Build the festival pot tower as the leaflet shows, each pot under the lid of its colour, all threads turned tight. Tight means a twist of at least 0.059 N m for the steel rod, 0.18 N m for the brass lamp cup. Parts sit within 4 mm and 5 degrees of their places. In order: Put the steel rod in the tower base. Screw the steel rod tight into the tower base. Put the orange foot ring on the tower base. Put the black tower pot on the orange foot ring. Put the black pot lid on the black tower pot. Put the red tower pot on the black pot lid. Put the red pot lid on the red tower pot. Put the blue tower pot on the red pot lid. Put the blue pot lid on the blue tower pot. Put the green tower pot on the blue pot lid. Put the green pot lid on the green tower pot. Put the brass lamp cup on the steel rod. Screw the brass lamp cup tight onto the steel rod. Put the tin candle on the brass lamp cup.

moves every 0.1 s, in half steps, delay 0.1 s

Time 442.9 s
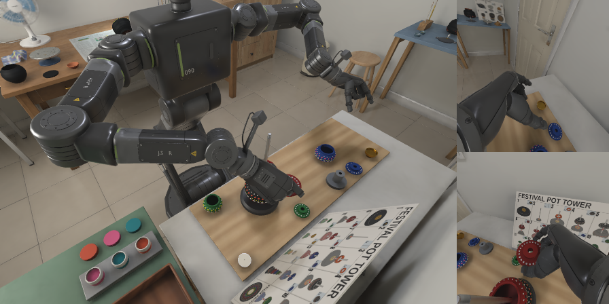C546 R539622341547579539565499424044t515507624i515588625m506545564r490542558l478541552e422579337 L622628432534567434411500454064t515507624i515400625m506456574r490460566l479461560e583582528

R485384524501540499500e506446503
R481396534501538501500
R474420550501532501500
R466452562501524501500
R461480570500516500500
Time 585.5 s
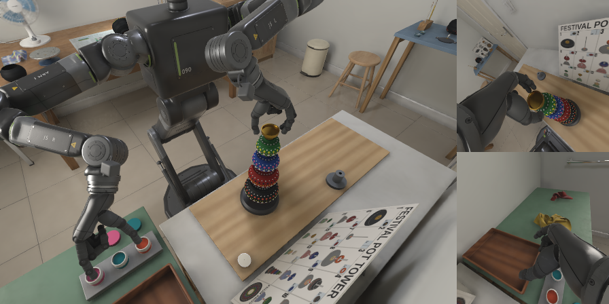C546 R441628297546577456429502429058t515497624i515597625m506544574r490541566l479539559e364584362 L528599365500600500401500487054t515488624i524419625m507418626r490460566l479461559e547538425

L500500503500510500500t500495500i500505500m500506500e510510501
L501498501499514501500t500496500i500505500m500506500e504494507
L500500503500540500500t500496500i500505500m500506500
L500498503500578500500t500496500i499500500m500500499e542484540
L500498503500608500500t500496499i499501500m500502499
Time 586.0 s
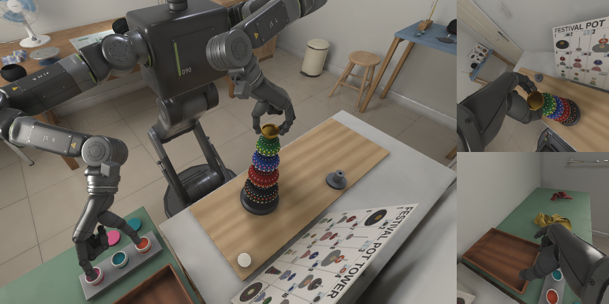C546 R441628296546577456429502429058t515497624i515597625m506544574r490541566l479539559e364584362 L528599365500600500400500499042t515482625i524426625m507425626r490460566l479461559e550539427

L500498503501618501500t500491498i499504499m500505498r500500498l500499498e577500567
L502498504501620501500t500487498i500508499m500509498r500500497l501500497
L500498503500620500500t500487498l501499497e581530572
L500498503499618501500t500486498i499508499m500509498r500500497l501499497
L500498503499616501500t500486497r500500497e567550561
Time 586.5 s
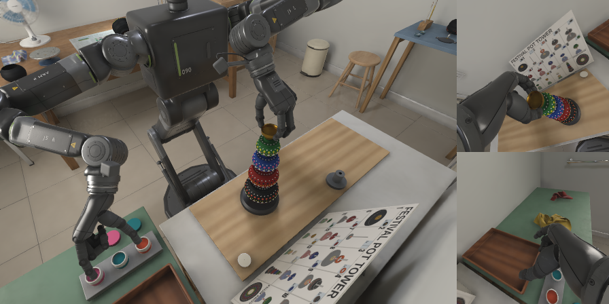C546 R441628297546577456429502429058t515497624i515597625m506544574r490541566l479539559e364584362 L528599365500600501440499580040t516481624i524426625m506426625r490460563l479461557e568540442

L500498503500612503500i499507499l500500498
L500498503499606501500r500500497l500500498
L501498501499602501500
L501496501500600500500r500499497l500499498
L501496501500600500500e506590470
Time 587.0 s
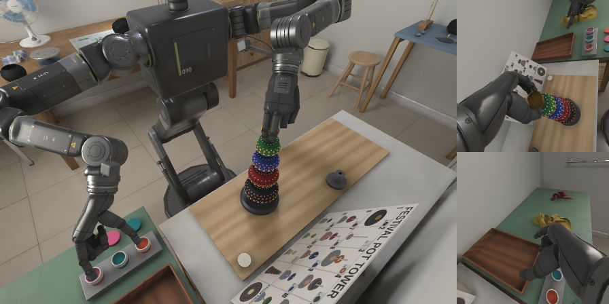C546 R441628296546577456429502429058t515497624i515597625m506544574r490541566l479539559e364584362 L528599365501600501527499596039t515481624i524427625m506426625r490460559l479460554e581554452

L501498501500606500500
L501498501501614501500i499506499r499499499l500499498
L500496503500620500500
L500498503500622500500
L500498503500620500500t498485497m500507498r500499499e427492414
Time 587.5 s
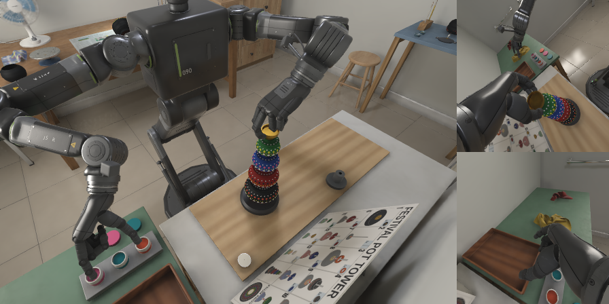C546 R441628296546577456429502429058t515497624i515597625m506544574r490541566l479539559e364584362 L528599365501600501592499539040t516481624i524427626m506427625r490458557l478458551e577570441

L500498503501620499500
L499496501501590499500e426470432
L499496501501546499500
L500496503
hold
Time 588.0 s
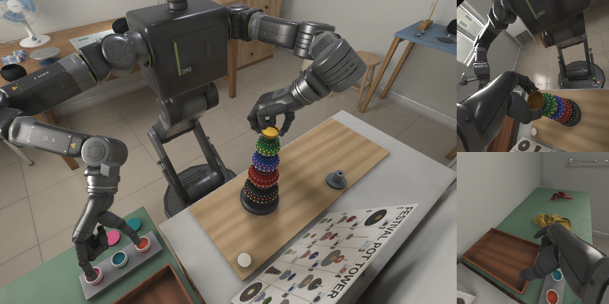C546 R441628296546577456429502429058t515497624i515597625m506544574r490541566l479539559e364584362 L528599365500600500593500463040t516481624i524427626m507427625r490458556l478458550e562568425

hold
L499496501500496497500t499490498i500504499m500505499
L499496501500492497500t500498500i500501500m500501500
L500496503499488499500t500501500i500499500m500499500
L500498503500480500500t500501500i499498500m500499500
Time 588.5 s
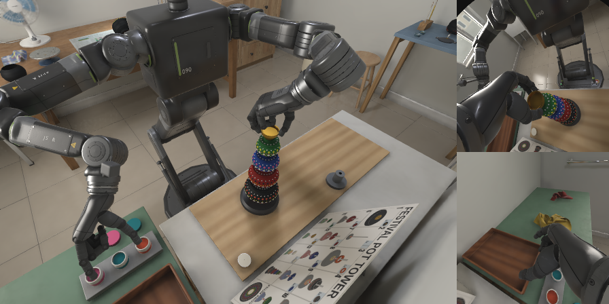C546 R441628296546577456429502429058t515497624i515597625m506544574r490541566l479539559e364584362 L528599365500600500593500464040t516482624i524427625m507426626r490458556l478458550e562568425

L500498503500446500500t500501500i499498500m500498500
L503498503501410499500t500502500i500498500m500497500e565502568
L503498506499386499500t500505500i500493500m500493500r500501502l500501501
L502498507499380499500t500505500i500494500r500503503l501502505
L500496506499380501500t499503500r500502506l500502504e553470584
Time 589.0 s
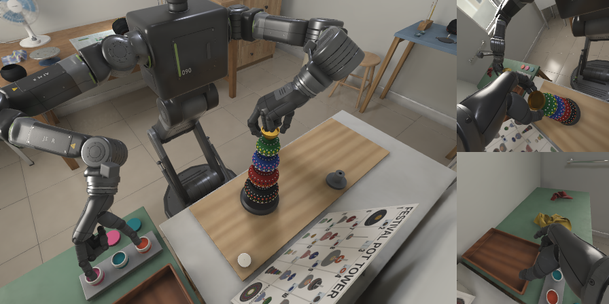C546 R441628296546578456429502429058t515497624i515597625m506544574r490541566l479539559e364584362 L528599364502600501599498514048t516486624i524423626m507422626r490458556l478458551e573568436

L500496503499384501500t499500500l501502504e534442571
L499498501499390501500r500500503l500501504
L499498501497396500500r500500502
L500498503497398500500r500500502l500500503e488424522
L502498504497400500500r500500502
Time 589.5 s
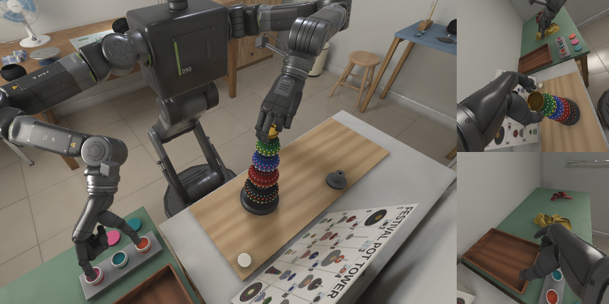C546 R441628296546577456429502429058t515497624i515597625m506544574r490541566l479539559e364584362 L528599365501600501540499592055t515488624i524419626m507418626r490460563l478461558e580553452

L502498504500396500500r500500502
L500498503500392500500r500500502
L500498500500384500500e435438446
L500498500500380500500
L501496501499378499500
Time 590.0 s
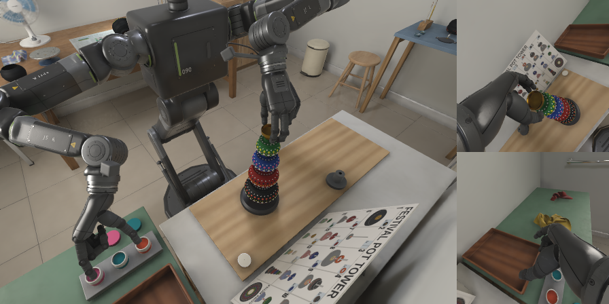C546 R441628297546577456429502429058t515497624i515597625m506544574r490541566l479539559e364584362 L528599365499600501462499593055t515488624i524419626m507418626r490460566l478461559e572541447

L500498503500378500500e412474424
L502498504501378499500
L502498504501378499500
L500498503501390499500e438532432
L499500504501428501500
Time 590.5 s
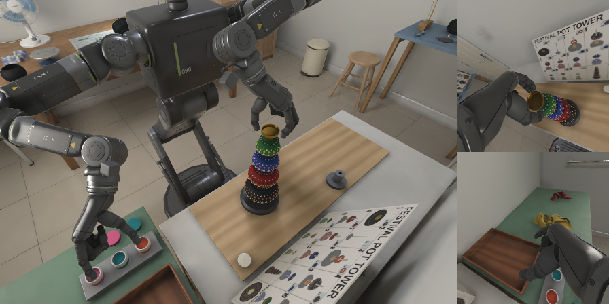C546 R441628296546577456429502429058t515497624i515597625m506544574r490541566l479539559e364584362 L528599365500600499402500519055t515488624i524419626m507418626r490460566l478461559e552535431

L499502504501468501500
hold
hold
hold
hold
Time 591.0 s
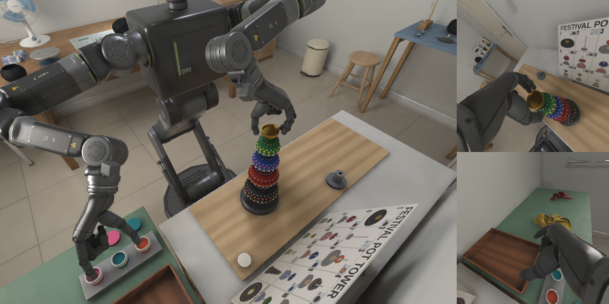C546 R441628297546577456429502429058t515497624i515597625m506544574r490541566l479539559e364584362 L528599365500600500401500486055t515488624i524419626m507418626r490460566l478461559e548539425

Lt500497500i500503500m500504500
Lt500495500i500505500m500505500
Lm500505500
Lt500496500i500505500m500506500
Lt500496500i500506500m500506500
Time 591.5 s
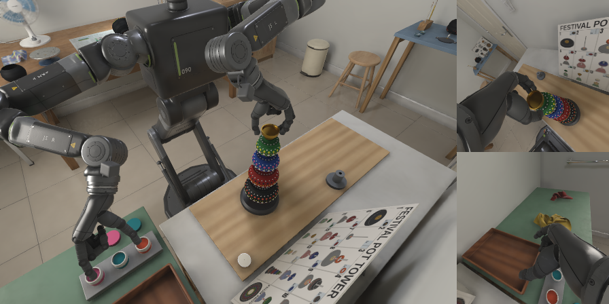C546 R441628296546577456429502429058t515497624i515597625m506544574r490541566l479539559e364584362 L528599365500600500401500487047t515484625i524423626m507423626r490460566l478461559e548539425

Lt500496500i500506500m500501500
Lt499500500i500501500m500502500
Lt500491498i499504499m499506498r500499499
Lt501482496i499509498m499510497r500500497l501500497
Lt502477494i499512497m499513495
L500496503t502479495i499512497m500512496r500500497
